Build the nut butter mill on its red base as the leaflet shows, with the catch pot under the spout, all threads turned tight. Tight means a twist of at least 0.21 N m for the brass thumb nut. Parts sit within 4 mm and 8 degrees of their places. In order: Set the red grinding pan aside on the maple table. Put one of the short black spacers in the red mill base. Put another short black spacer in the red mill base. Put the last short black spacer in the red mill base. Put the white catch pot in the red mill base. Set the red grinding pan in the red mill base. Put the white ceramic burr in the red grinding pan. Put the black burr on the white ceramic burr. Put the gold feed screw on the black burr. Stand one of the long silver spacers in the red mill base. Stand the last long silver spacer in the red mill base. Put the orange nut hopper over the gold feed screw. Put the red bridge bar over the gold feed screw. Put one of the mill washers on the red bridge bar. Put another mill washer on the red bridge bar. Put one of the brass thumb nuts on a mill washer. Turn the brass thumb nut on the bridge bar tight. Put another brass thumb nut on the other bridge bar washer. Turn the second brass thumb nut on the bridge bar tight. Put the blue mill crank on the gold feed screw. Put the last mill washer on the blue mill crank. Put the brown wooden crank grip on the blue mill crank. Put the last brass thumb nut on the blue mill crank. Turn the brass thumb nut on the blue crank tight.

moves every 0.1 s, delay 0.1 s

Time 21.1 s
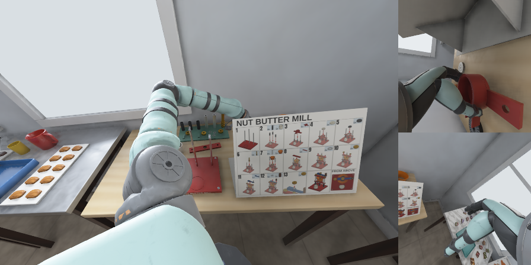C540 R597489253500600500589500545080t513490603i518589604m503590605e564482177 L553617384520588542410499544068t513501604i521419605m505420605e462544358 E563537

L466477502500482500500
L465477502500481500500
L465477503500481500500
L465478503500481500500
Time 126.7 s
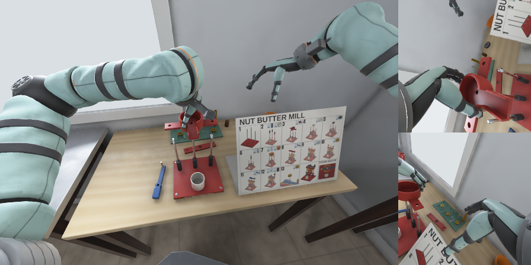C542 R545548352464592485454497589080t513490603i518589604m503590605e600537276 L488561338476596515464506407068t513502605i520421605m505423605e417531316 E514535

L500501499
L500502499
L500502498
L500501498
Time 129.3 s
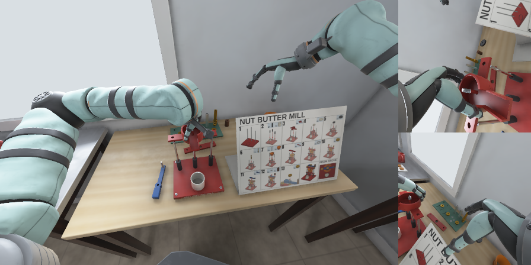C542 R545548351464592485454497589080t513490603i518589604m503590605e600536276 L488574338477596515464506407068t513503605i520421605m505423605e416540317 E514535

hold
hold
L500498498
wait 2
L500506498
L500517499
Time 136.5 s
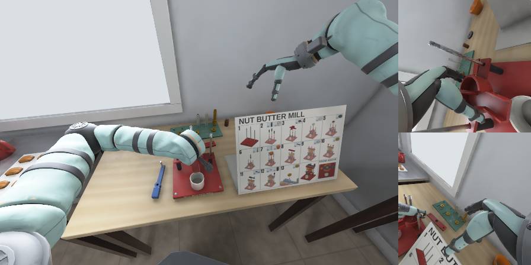C542 R545548351464592485454497589080t513490603i518589604m503590605e599536276 L488606338475595517464507407081t513509603i520413605m505412606e415563317 E514535

L500490498502499505500
L503480498504499508500
L506470497504499510500
L505458497503499507500
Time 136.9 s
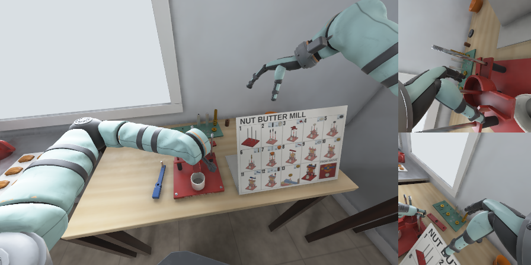C542 R545548351465592485454497589080t513490603i518589604m503590605e600536276 L490602338467593519464507407081t513509603i520413605m505412606e422558319 E514535

L500449500501500502500
L490449507498501495500e480479494
L480455516496503490500e464497489
L471468523495504486500e455513485
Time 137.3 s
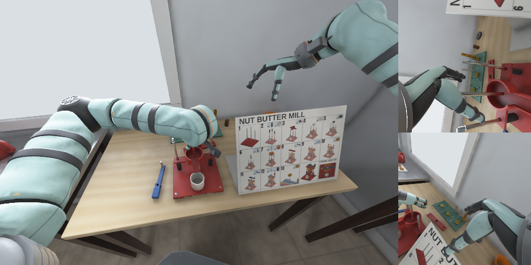C542 R545548351464592485454497589080t513490603i518589604m503590605e599536276 L489582339465591521464507407081t513509603i520413605m505412606e421545319 E514535

L467481527494504483500
L467488530494504483500
L467490530495504483500
L468492528495505483500
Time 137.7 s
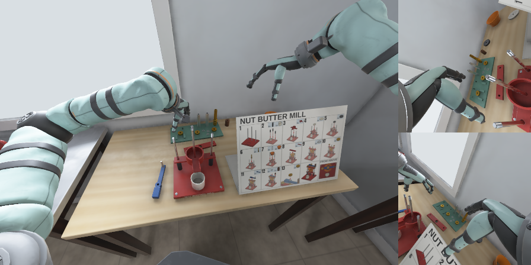C542 R545547351464592485454497589080t513490603i518589604m503590605e600536276 L475572352491599512459507409081t513509603i520413605m505412606e398552308 E514535

L468493527495505483500
L468494528495504483500
L468496529495504483500
L468499528495505483500e495518493
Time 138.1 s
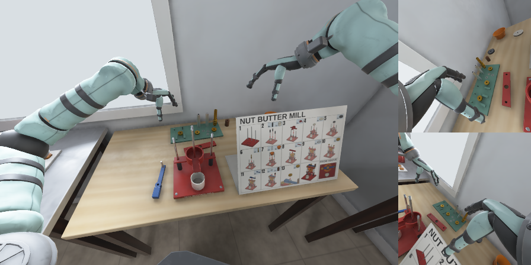C542 R545547351464592485454497589080t513490603i518589604m503590605e600536276 L464569363515599504455510411081t513509603i520413605m505412606e389556302 E514535

L469502527495505483500e501520498
L472505525495504484500
L476508522496503486500
L483508516497502490500
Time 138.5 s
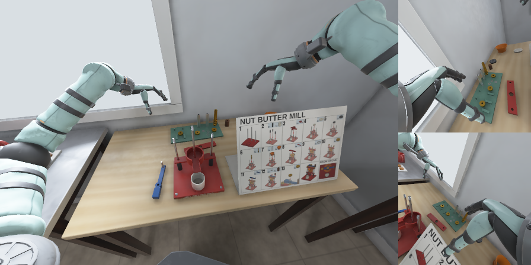C542 R545548351464592485454497589080t513490603i518589604m503590605e600536276 L451571376540591494452515413081t513509603i520413605m505412606e389564300 E514535

L489507510498502494500
L495503504
hold
hold
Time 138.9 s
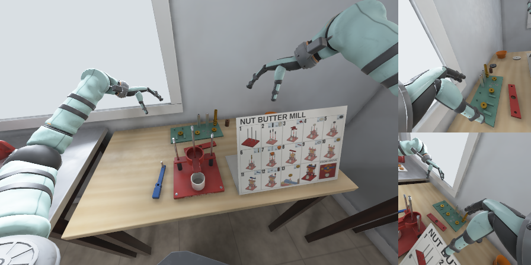C542 R545548351465592485454497589080t513490603i518589604m503590605e600536276 L445574381550586489452517414081t513509603i520413605m505412606e391567301 E514535

hold
L501498498500500500500
R500495498 L500495498
R500487497e494498503 L500487498e502489500
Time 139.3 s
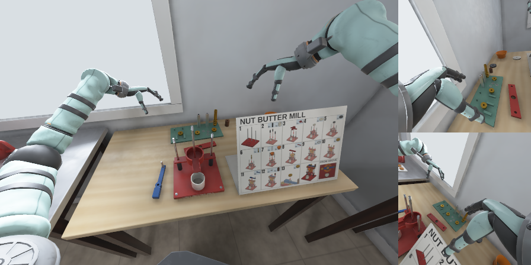C542 R545548351464592485454497589080t513490603i518589604m503590605e600536276 L445574381549586489452517414081t513509603i520413605m505412606e391567301 E514535

R501481497501500500500e491495503 L501480497e503481499
R501480497e490491502 L501478497e505478499
R501486498500500500500e490494503 L501486498e506484500
R501496500e491500504 Le505493501
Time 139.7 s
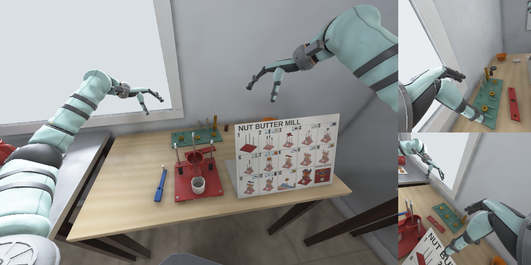C541 R546547354465592485454496589080t513490603i518589604m503590605e599541279 L446573384549586489451517414081t513509603i520413605m505412606e392568304 E514535

Re495504504 L501501501
hold
hold
R500497497500500500500
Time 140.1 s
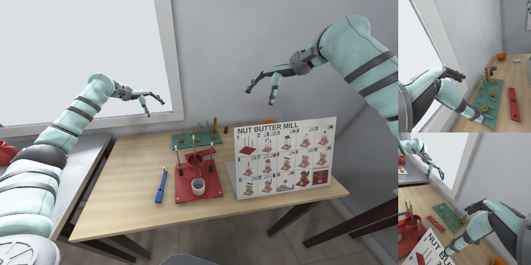C540 R547549356465592485454497589080t513490603i518589604m503590605e597543281 L447575385549586489452517414081t513509603i520413605m505412606e394567305 E514535

hold
B500496505
B500488514
B500478525
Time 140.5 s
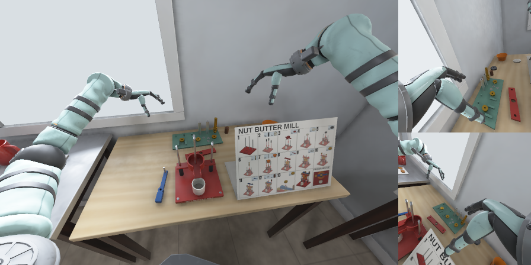C540 R547549355465592485454497589080t513490603i518589604m503590605e598543280 L447575385550586489452517414081t513509603i520413605m505412606e394567305 E514535

B500468535
R506498497 B501460544
B501453553
B502446561
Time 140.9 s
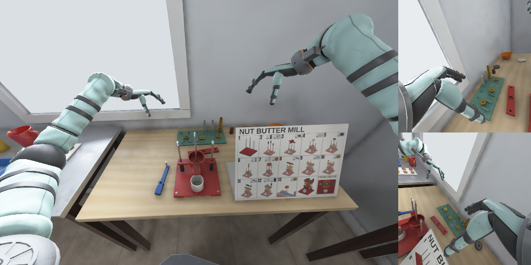C540 R547549355465592485454497589080t513490603i518589604m503590605e597543279 L447575385549586489451517414081t513509603i520413605m505412606e393567308 E514535

B502440567
B502437572
B503434575
B504432577
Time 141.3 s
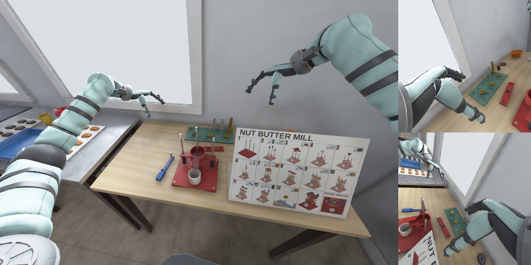C540 R547549356465592485454497589080t513490603i518589604m503590605e596543279 L447575385549586489452517414081t513509603i520413605m505412606e393567309 E514535

B503432577
B503433575
B503436572
B503440568
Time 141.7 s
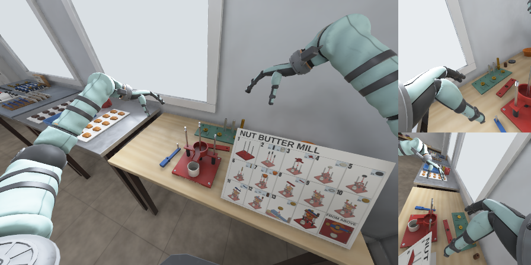C540 R546549356465592485454497589080t513490603i518589604m503590605e595543280 L447575386549586489452517414081t513509603i520413605m505412606e392567309 E514535

B502445562
B501452555
B501459546
B501467537
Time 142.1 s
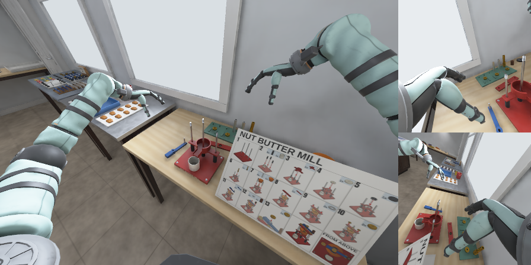C540 R546549356464592485454497589080t513490603i518589604m503590605e595543280 L446575386549586489452517414081t513509603i520413605m505412606e392567308 E514535

B500476527
B500486517
hold
hold
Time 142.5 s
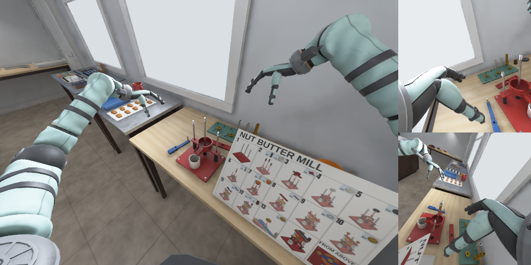C540 R546549356464592485454497589080t513490603i518589604m503590605e596543281 L446575385549586489452517414081t513509603i520413605m505412606e392567306 E514535

hold
hold
hold
hold
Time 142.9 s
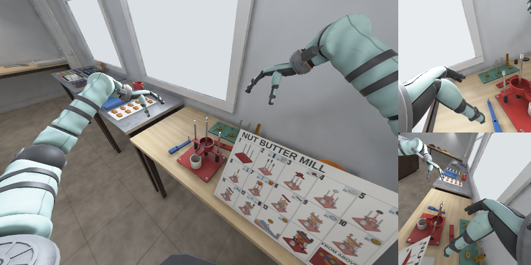C540 R546549355465592485454497589080t513490603i518589604m503590605e598543281 L447575385550586489452517414081t513509603i520413605m505412606e394567305 E514535

hold
hold
hold
hold
